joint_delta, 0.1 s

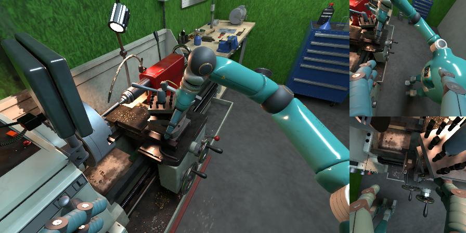R joints 102 74 -44 91 -91 101 -62, 571 -290 1128, 34 7 -94, 22 -97 1, 117, tips 0 -69 146, 12 62 148, -12 68 147. L joints 119 65 -37 86 -40 93 -101, 392 76 1325, -17 -75 -64, -98 4 21, 126, tips 0 75 145, 12 -74 147, -12 -74 147. Torso joints 428. Camera 340 88 1522, 39 -65 -65, -87 -49 -3

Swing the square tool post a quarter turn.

R527456483468473506577484t500500500i500484503m500499500 L499500500498500501498500
